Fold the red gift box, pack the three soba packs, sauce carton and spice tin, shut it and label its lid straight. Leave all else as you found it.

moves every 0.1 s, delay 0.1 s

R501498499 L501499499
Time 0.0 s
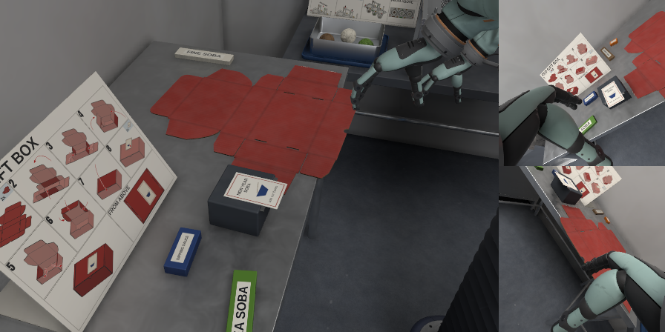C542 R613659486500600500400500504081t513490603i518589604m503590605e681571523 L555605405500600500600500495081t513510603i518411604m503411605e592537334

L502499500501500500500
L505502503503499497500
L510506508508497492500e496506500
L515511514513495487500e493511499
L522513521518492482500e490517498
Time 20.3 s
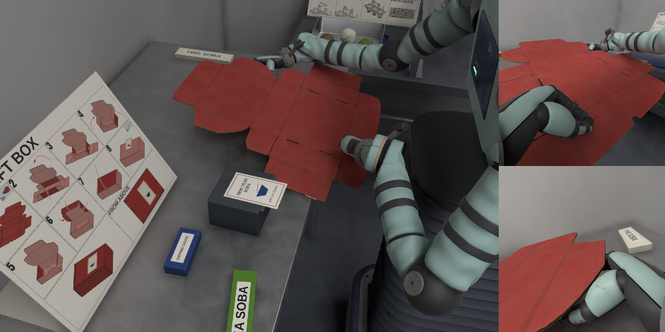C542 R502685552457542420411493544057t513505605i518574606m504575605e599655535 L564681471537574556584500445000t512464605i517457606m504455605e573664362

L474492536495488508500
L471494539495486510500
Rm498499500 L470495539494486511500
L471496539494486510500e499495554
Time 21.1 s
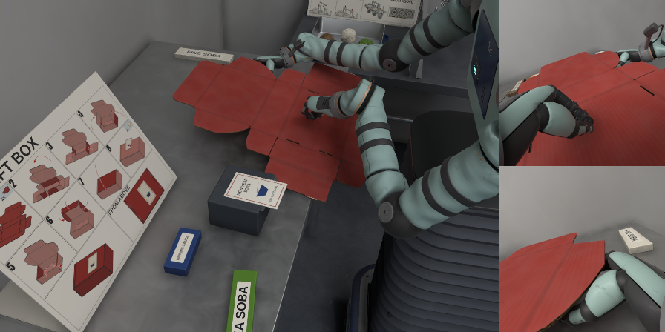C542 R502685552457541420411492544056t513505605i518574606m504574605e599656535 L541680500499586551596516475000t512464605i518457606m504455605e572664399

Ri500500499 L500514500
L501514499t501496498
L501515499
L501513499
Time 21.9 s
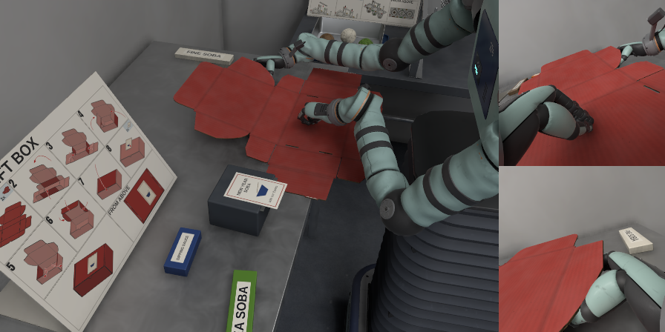C542 R502685552457541420411492544057t512505605i518574605m503575605e599655535 L540685500496586551595519476000t512460602i520462604m504455602e573664399

R500487497498504495500 Lt507469478i495518488
R502475494496506493500t502500500m499498500 Li497517488
R507465492496504496500m501500501
R513462491497500499500t504500500m502501501 Lt508470478i498516489
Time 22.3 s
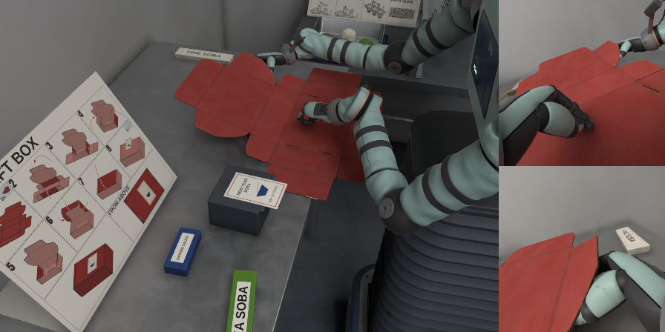C542 R503679551455542421413500549056t510504604i518573606m502572605e607658536 L540685501496586551595519476000t510456601i517468601m503455601e573664399

R517464489499494500500t506500500
R520468488501490499500 Lt507472481i498514491m501512498
R520473487503486498500t506499500 Lt506479488i499510493m501509499
R521478486505483498500t506498500 Lt504485493i500505495m501505501
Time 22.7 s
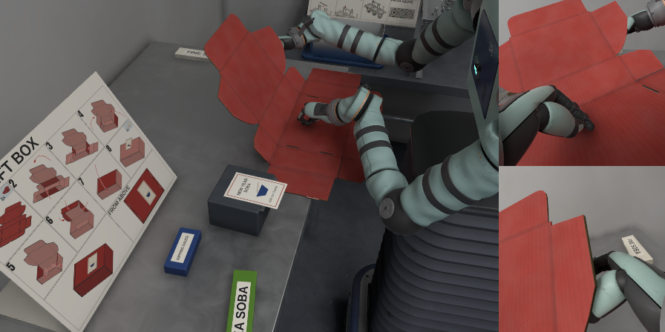C542 R511665547463542417409500541055t512506604i518573606m504573605e614657542 L540685501496586551595518476000t510457602i517467601m502456600e573664399

R524482484507483498500 Lt503492498i501500499m501501504
R528485483508485497500t504497500 Lt501500501i502496502m500499505
R532490483510490497500 Lt500504502i503494503m500498505
R535495483512494497500t501497500e529499506
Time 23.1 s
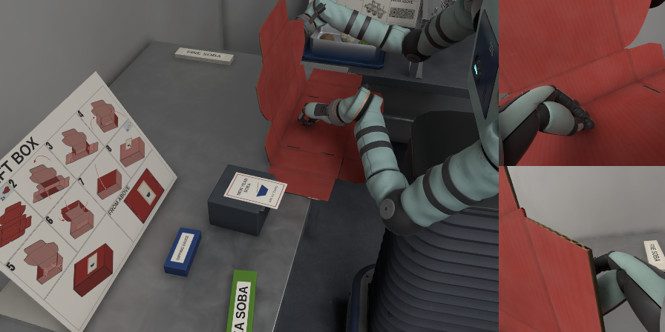C542 R523658540484553417402500519055t515506604i518573606m504573605e622653548 L540685500496586551595518476000t511457603i519463602m503457601e573664399

R536500484513497497500t500496500e533501503 Lm499497505
R533503486514498497500t499496500e532500502 Li501498501
R520503491509499498500 Lt498503501
R504500498t498496500 Li502498501m499497505
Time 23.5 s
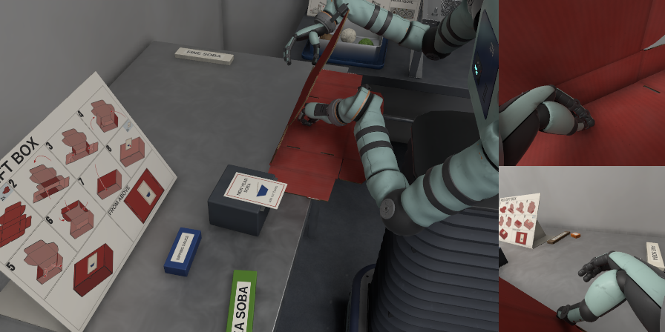C542 R538660534489569429401501516055t515505605i518573606m504573605e634654549 L540685500496586551595518476000t511458603i520462603m503457601e573664399

R484496507497500500500
R468493514494502501500 Lm499496505
R462496519493505502500t497498499
R464501522495509501500 Lm498496505
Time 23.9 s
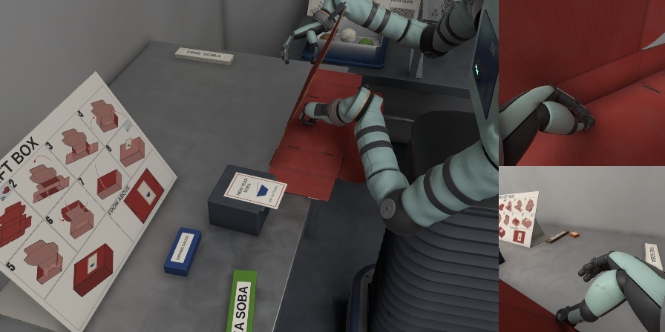C542 R529658538487565426402501518058t514503605i518573606m504573605e624652550 L540685500496586551595518476000t511458603i521461603m503457601e573664399

R468507525498513501500 Lt501488493i499507497m499501502
R472512527500515501500t499499500e480504491 Lt504475483i497515492m500506500
R478515530502514500500t499500500e484503492 Lt506469476i496519489m501508498
R483517532504513499500t500501500 Lt505477481m501508499
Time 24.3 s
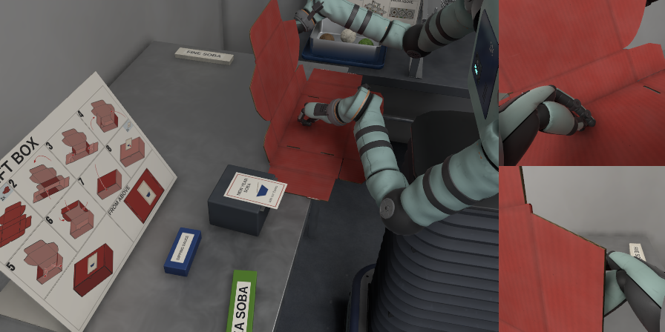C542 R516662549474563427406501535059t512502604i518573606m504573605e615652547 L540685501496586550595518476000t511448598i518465602m502460599e573664399

R489517534505511498500t500502500 Lt506484487i499518488m500503502
R494516533506509498500 Lt506485489
R497509521t501501501 Lm500502503
R499502507 Li499516489
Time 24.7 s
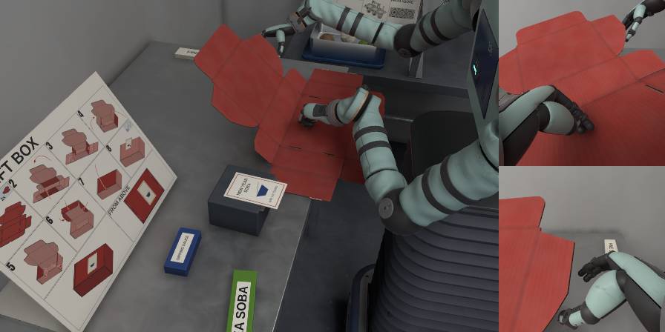C542 R511670564466568435412501547057t512504604i518573606m504573605e611651548 L540686501497586550595518476000t510445595i517467601m504464597e573664399

R500499501501501500500t501501500 Lt505490493i500512493m500500504
Lt504496497i500507497m500498505
R503500500500501501500i500498500m500497500 Lt503503501i501502500m499496506
R512505501500502507500t500504500m500498500 Lt501509505i502499500m499493507
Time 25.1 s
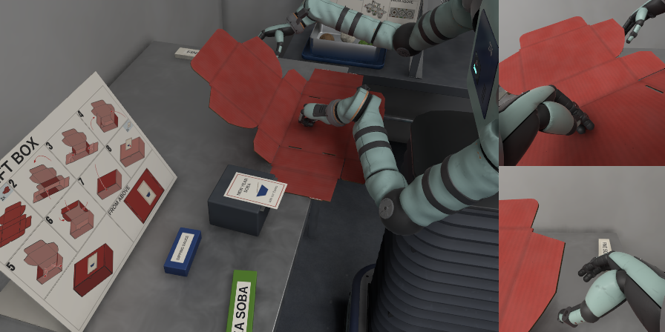C542 R511671565465568436412500548056t513505604i518573606m504573605e611651547 L540685500497586550595518476000t511446595i517464603m504464597e573664399

R522511503501503514500t501517499i500490499m500494499 Lt500515508i502496501m499491508
R527514504501504517500t500503500i500499500m500499500 Lt499514507i500496500
R528515505501505517500t500498500 Li501497500m499491508
R528516505500505517500 Lt498512506i501498499
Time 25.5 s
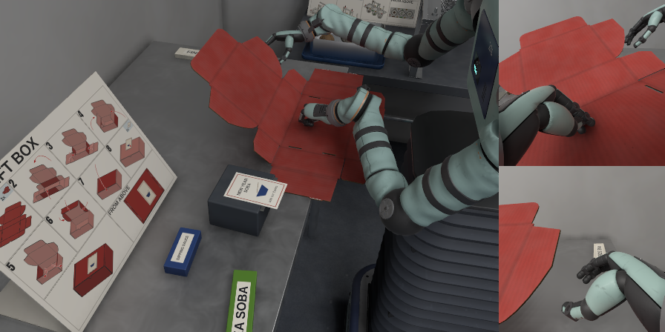C542 R520675566449561439416483552043t513513604i518568605m504569605e623660539 L540685500497586550595518476000t511450598i519461604m504463597e573664399

R526515502501504517500 Lt498512507m498491507
R516511489502503513500 Li501498498
R505505478503501509500 Li502496500m498491507
R503496479506497509500
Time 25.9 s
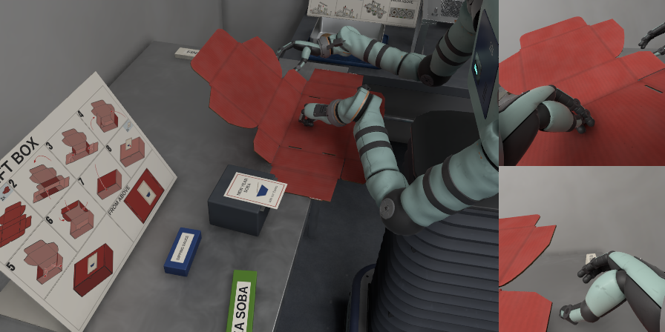C542 R528681565434549443425464556050t513509604i518571606m504570605e628668528 L540685500497586550595518476000t512452601i520461602m504463598e573664399

R505490485510494510500
R507488489512493510500
R508487491513493510500t501498500 Lt500495496i499507497m499496505
R508487491513493510500 Lt502482486i497516492m499500503
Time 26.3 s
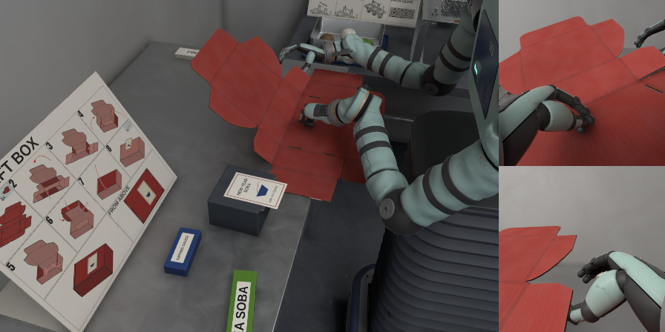C542 R530677559432548445428445542049t512509604i518571606m504570605e629669524 L540685500497586550595518476000t512452602i521460602m504463597e573664399

R508487490513494510500 Lt504476479i496518490m500503501
R508488489513493510500 Lt504481484m500503502
R509488488513493509500 Lt506486489i499516490m500501503
R509488487514493509500t502499500 Lt506488491
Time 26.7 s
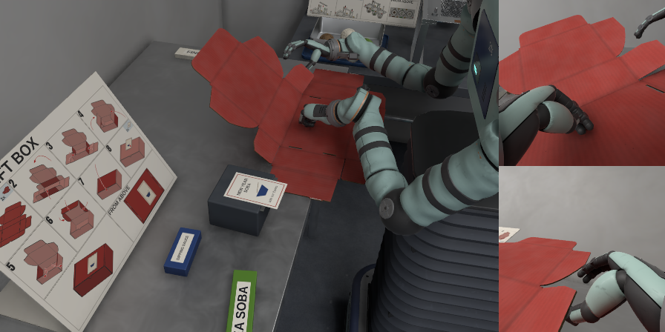C542 R533672555430549448434428522050t512508604i518571606m504570605e630670523 L540686500497586550595518476000t510442594i516467600m504466596e573664399

R509488485514493508500
R509486480513494506500e504503493 Lt506487490i499515490
R508485475513494504500e506503491 Lt505492494i500511494m499498505
R504486471512495501500e507503492 Lt503499498i500506497m499496506
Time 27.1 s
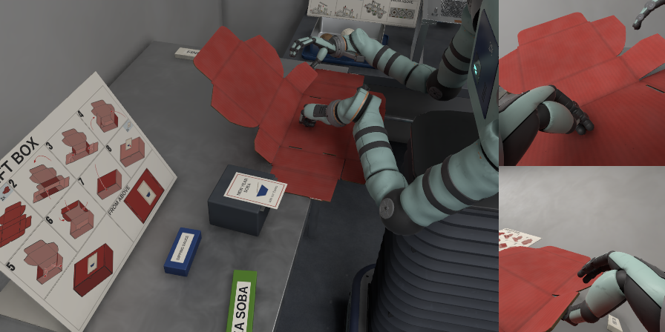C542 R537667547429552452441419500051t513507604i518571606m504570605e633671519 L540686500497586550595517476000t511443594i517467600m504466596e573664399

R499489468511496498500e506502492 Lt502505502i501502500m499493507
R494493468510497495500e502502492 Lt501512505i502497502m498491508
R491496471509499494500t501501501 Lt500518509i502493504m498489509
R493498482 Lt498517508i501494502
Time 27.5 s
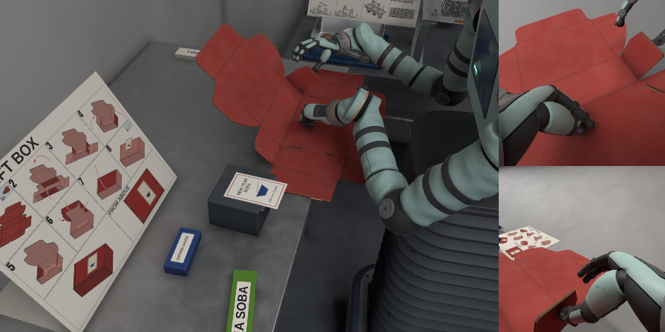C542 R536664534434563459438423484052t513506604i518571606m504570605e634672516 L540686500497586550595517476000t512447595i519464603m504466596e573664399

R498498497501500499500
R503498516502501496500t501502500 Lt498514507m498489508
R505498533504503493500 Li502496501
R504501540504504493500 Lt498514508
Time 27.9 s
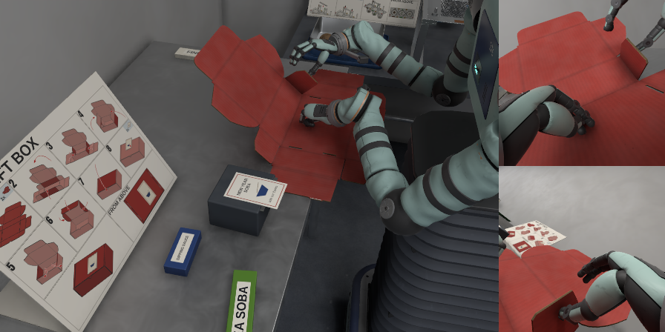C542 R536664537437568463433428481050t513508605i518571606m504570605e635670522 L540686500497586550595517476000t512448596i519462603m504465596e573664399

R501504539504504493500 Li502496500
R500503523503503495500t499500500 Lt497514506
R500500507 Lt497511504m497489508
Li501498501
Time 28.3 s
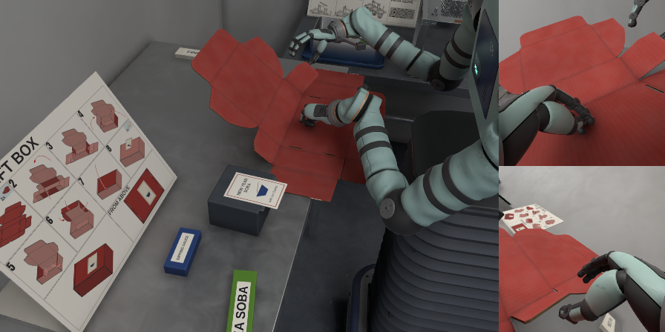C542 R536665550442575469427435481050t513508605i518571606m504570605e634667529 L540686500497586550596517476000t512452600i520460603m504465596e573664399

hold
hold
hold
Lt500496498i499508497m498493507
R499499499 Lt502483488i497517491m499498505
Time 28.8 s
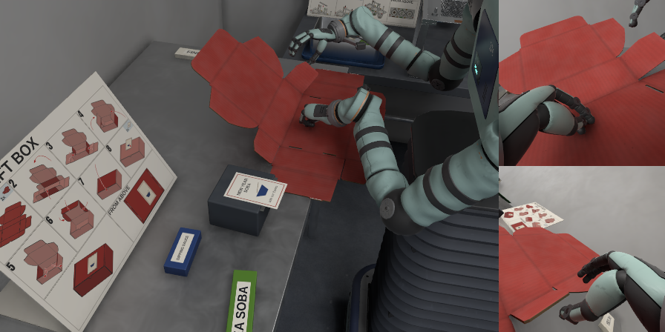C542 R536665550441575469427435481050t513508605i518571606m504570605e634667529 L540686500497586550595517476000t512452600i522461603m504465596e573664399

Lt504477481i495519489m499500503
Lt504480484
Lt506484487i499516490
Lt506484488m499500504
L501506499
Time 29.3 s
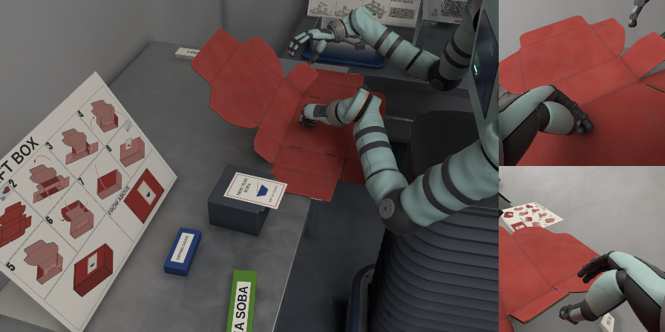C542 R536665550441575469427435481050t513508605i518571606m504570605e634667529 L540686500497586550595517476000t510446596i517467600m504465595e573664399

R498498500e495501498 L499506499 B498500499
R495499500 L497506499t505489492i500511493m499498505 B496501498
R493499500 L495506500t504495496i500506497m499495506 B494502497
R491498501500499500500 L493506501500499500500t502502501i501502499m499493507 B492503496
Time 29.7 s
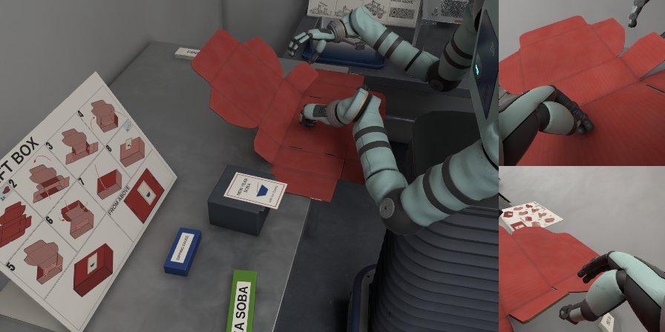C542 R536666550441575469426435482050t513508605i518571606m504570605e633667528 L540686500497586550595517475000t511446596i517467601m504466595e573663399

R489498501 L491506501500498500500t501508505i502497501m498491508 B491503496
R487499502500499500500 L489506501t499515508i502493502m498489509 B489504495
R484499502 L487506502500499500500i501493502e491495502 B488504494
R483498501500499500500 L486506502501498500500t498512506e491494503 B487505493
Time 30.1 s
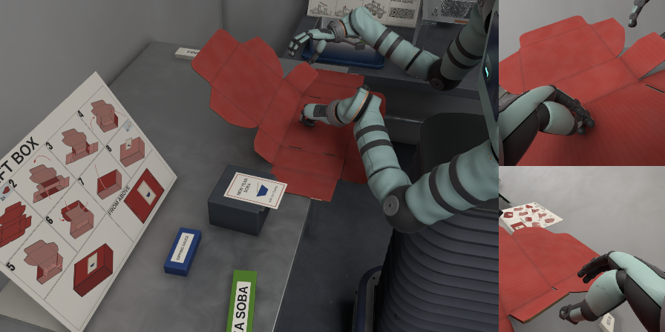C542 R536666550441575469427435481050t513508605i518571606m504570605e633666528 L540686500497587550595517476000t512450599i519462602m504465596e574661399

R482498502500499500500 L485506502i501497501 B486505493
R482498503501499500500 L484506502500499500500t498511505i501498500m498489508 B485505493
R482499503501499500500 L484506502500498500500m498489508 B485505493
R482499503500499500500 L484506502 B485505493
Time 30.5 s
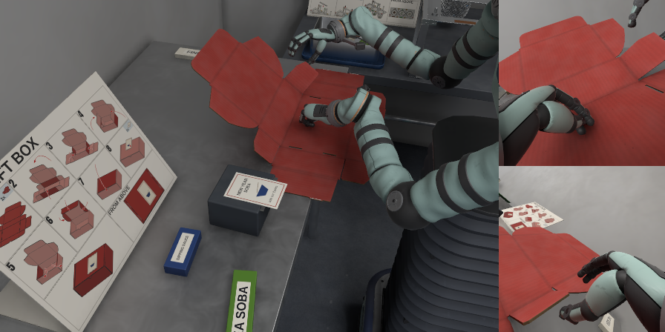C542 R536665550441575469427435481050t513508605i518571606m504570605e633664526 L540686500497586550595517476000t512451601i520461602m504465596e576659399

R481499503500499500500 L484506502500498500500t500497498i500507498m498494507 B486505493
R482499502500499500500 L485506502t503484487i498515492m499498504 B486505493
R483499502500499500500 L486506502500499500500t504477480i496518490m499501503 B487504494
R486498502501499500500 L488506501t504481483 B488504495
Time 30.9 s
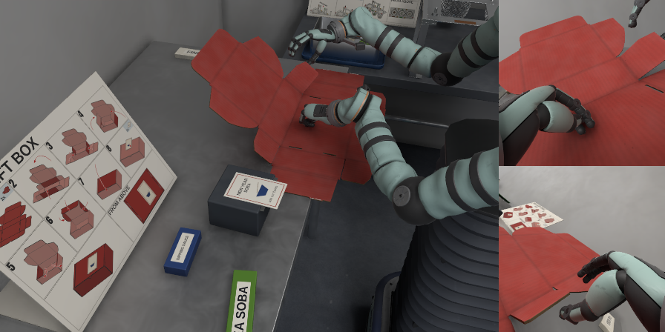C542 R536666550441575469427435482050t513508605i518571606m504570605e633660525 L540686500497586550595517476000t511443595i517466600m504465596e578656399

R488498502 L490506501500499500500t506487489i499516490 B489504495
R489498501500499500500 L492506500500498500500t506488491 B491503495
R491498500 L494506500 B493502496
R493499500 L495506500 B495502498
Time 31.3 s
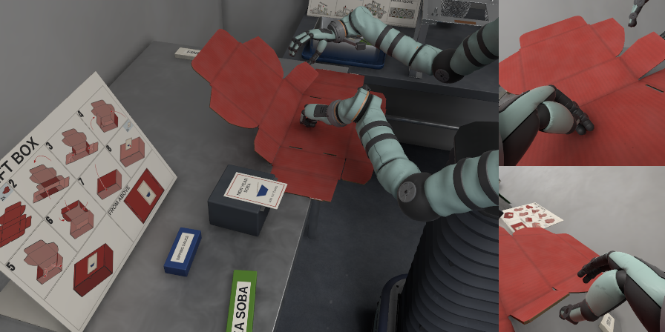C542 R536665550441575469427435481050t513508605i518571606m504570605e633658524 L540686500497587550595518476000t510443594i517468600m504466596e579654399

R496499500 L498506500t506489491i499513492m499499504 B496501499
L499506499t504495496i500508496m499496505
Lt503502500i501503499m499494506
R500499500 Lt502509504i501499502m498492508
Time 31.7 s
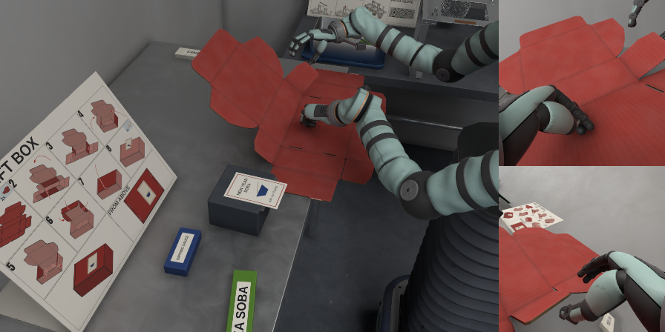C542 R537665550441575469427435482050t513508605i518571606m504570605e633657524 L541686500497586550595518476000t510444594i516466601m504466596e580653399

Lt501515507i503495503m498489508
Lt500517509i504492503m498488508
Lt499517510
Li503496501m497488509
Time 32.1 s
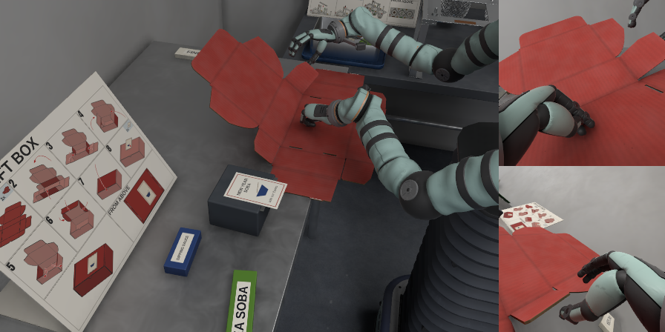C542 R536666550441575469427435482050t513508605i518571606m504570605e633657524 L541686501497586550595517476000t512447596i518464603m504467595e580653399

Lt497515509i503495501m497488509
hold
Lm497488508
R502499500 L500498499i501500500m497490507
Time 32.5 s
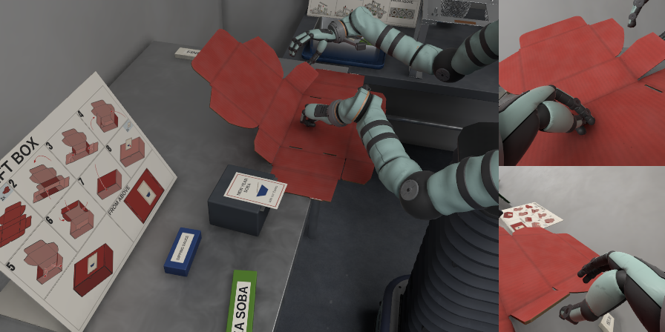C542 R537665550441575469427435482050t513508605i518571606m504570605e633657524 L541686500497586550595517476000t512451601i521460603m504466596e580653399

R519501501504498500500 L500490499t497519506i501493502m497483509e494496499
R540503503509497501500 L499483499500502500500t496532506i502478503m497472508e486491497
R550503502511496502500 L501482496497507502500t495541504i501466502m497465505e483489494
R552504498511495502500 L501485492493512503500t500530500i500471499m499474501e481488491
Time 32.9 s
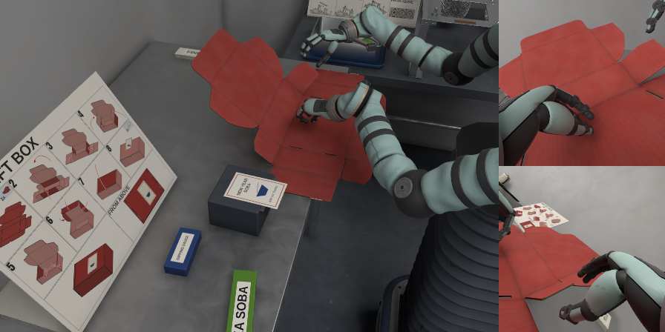C542 R550667552441577475428436472050t512508605i518571606m504570605e645661524 L540681500498588548594518471028t508479607i523440607m500438606e575651398

R547506486511495502500 L500491490491515503500t502520498i499482498m502484499e481486491
R542509473511495501500 L499496490491516503500i497493499e482486491
R539509467511495501500 L498497490491516504500t502505499i497498500e482485492
R539510466511495501500 L499497490491516504500t501502499i497500500
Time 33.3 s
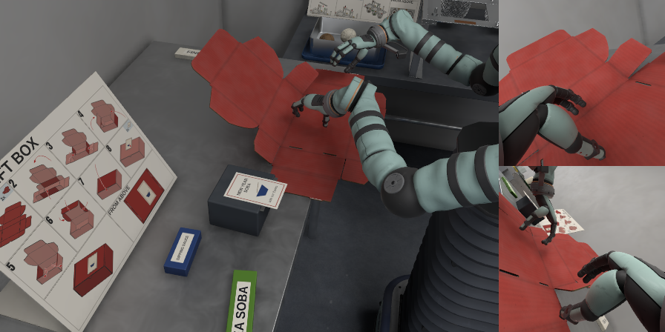C542 R569671543441579485432441457050t512508605i518571606m504570605e663667516 L540679496503594535584517448063t510498606i521422605m502422605e567645393

R539510466511495501500 L500497490490515503500m501500500
R538510465510495501500 L500497491490515503500t501500499
R533510460508495501500e530505462 L500497491491516503500i499500500
R526510455507496501500e528502461 L500497490491516503500
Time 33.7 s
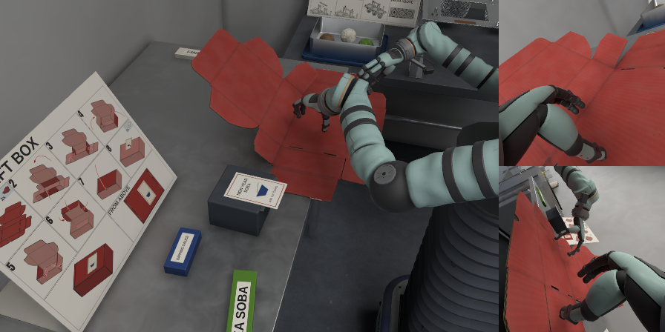C542 R585676528440580494436448444050t512508605i518571606m504570605e679669501 L540678492504598520568512428063t512498605i519423605m503422605e561639391

R521509453506497501500e535495470 L499497490491516503500t501500500m500501501e492489499
R519510453506497501500e539489479 L500497491490516503500
R514514461504497501500e532489485 L500497491490515504500
R505519472502498502500e519492492 L500499491491515504500
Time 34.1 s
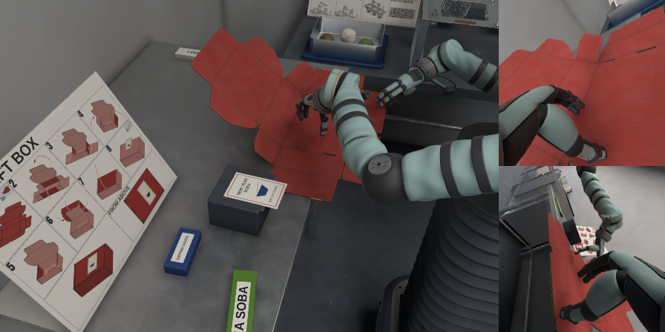C542 R593681510439579499439452437050t512508605i518571606m504570605e694666490 L540678487501600505548504412063t512498605i518423605m503423606e557633391

R492517486501499502500e501499499 L500504495494510502500
R483512497e486506504 L500510498
R486506501 L500513499
L501514499
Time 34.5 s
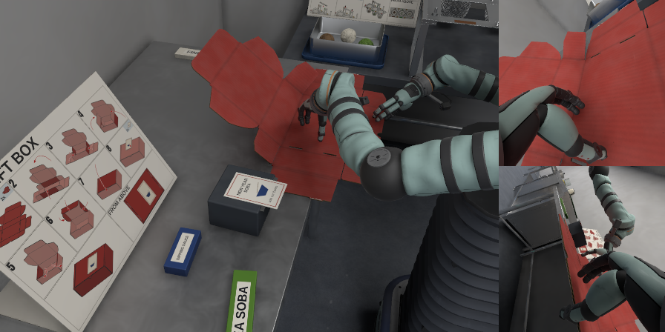C542 R588687507438578499440452436050t512508605i518571606m504570605e692667490 L539682486500600500540500408063t512498605i518423605m503423606e558633391

L501513498
R501497499 L502512498
R496488501499500496500 L501510498
R489478503498500491500
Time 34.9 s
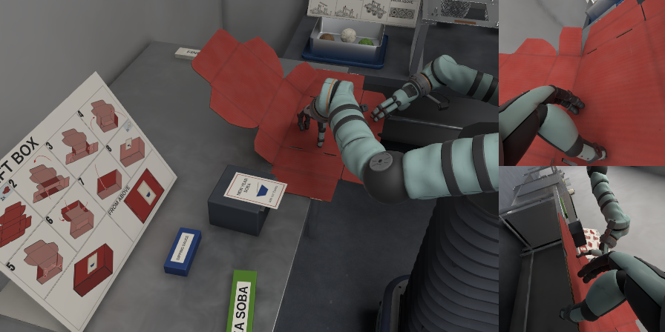C542 R587685507440580499439453437050t513508605i518571606m504570605e691667493 L539685486499600500540501408063t512498604i518423605m502423605e559634392

R486474504496500488500
R485474504495500486500 Lm502501501
R482475504494499484500t496504500e472493548 Lt501500500
R480478505494499484500t495506499 Lt501500500
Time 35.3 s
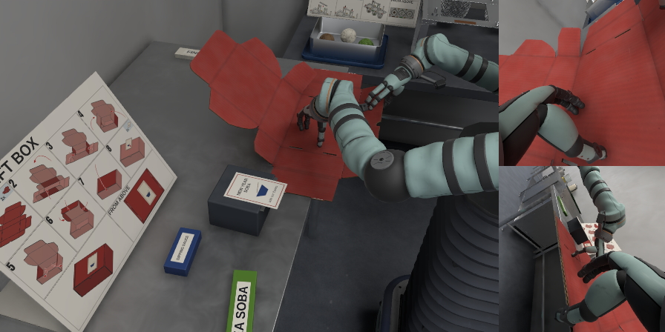C542 R582676509458590493430462440055t516503605i518571606m504570605e682665511 L539685486499600500540500409063t512498604i518423605m502423604e559634392

R476482506495500485500t495508499
R472485508496500485500t494509499
R471490509496499487500 Li499501501m503501502
R470495509497500490500t494508500e461489521
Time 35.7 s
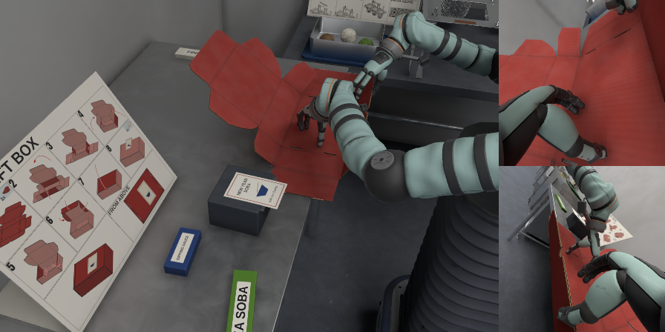C542 R572670512478597486423475442052t514506604i518571606m504570605e666658529 L539685486499600500541500409063t513498604i518423605m503423604e559634392

R470500509498500494500e465495509
R473505508
R483504505t495505500
R494500501500500500500
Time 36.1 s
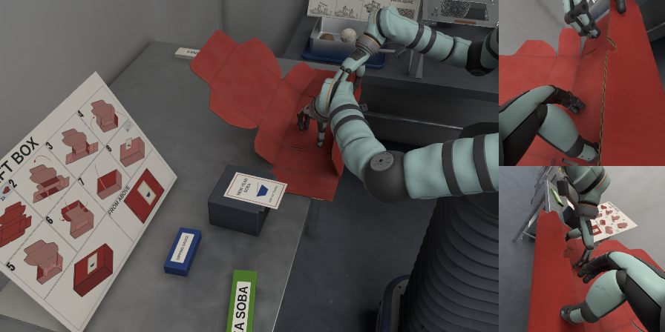C542 R562672515484598485421478442049t513509604i518571606m504570605e654657531 L539685486499600501540501409063t513498604i518423606m503423605e559634392

R508496497
R520493493500499501500
R526494491501499503500t497503500 Lt500500501i499501500
R526497491501500503500t499501500 Li499501499
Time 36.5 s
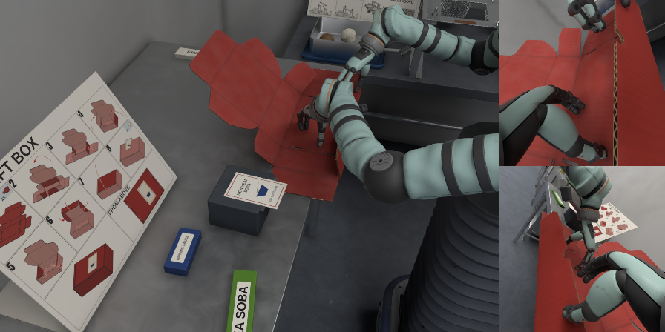C542 R569670513482597486422477442047t510511604i518571606m504570605e661656532 L539685486499600501540501409063t513498604i518423606m503423605e559634392

R517499493500500502500e518505492
Rt500499500 Li500500499
Rt501499500 Li501499500
Rt502498500 Lt499501500
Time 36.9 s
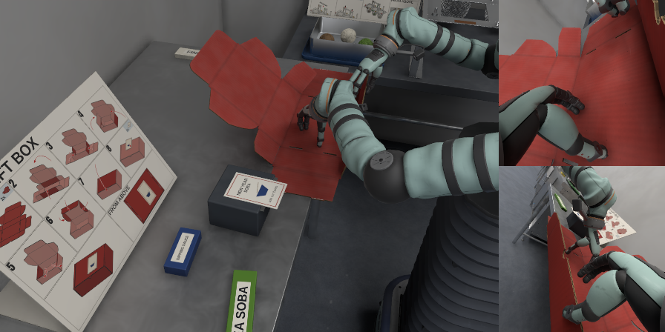C542 R573670512481597486422476442048t511510605i518571606m504570605e666658530 L539685486499600500541500409062t513498605i517424605m504423605e559634392

hold
Rt501499500 Lt499502500i500501501m501501501
Lt500496500i500505500m500502500
R501499502 Lt500489500i500509500m500505500
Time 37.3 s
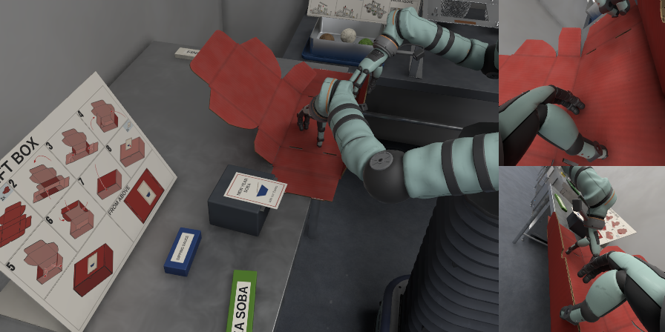C542 R573670512481597485422476442050t512508605i518571606m504570605e666658530 L539685486499600500541500409062t513498605i518424606m503423605e559634392

R508502516 Lt501481500i500512500m500507500
R514506533500499500500 Lt501483500i500510500m501506500
R514507540500498500500e511493507 Lt501488500i500505500m500504500
R508506539501498500500t500499500 Lt501492500i500502500m500499500
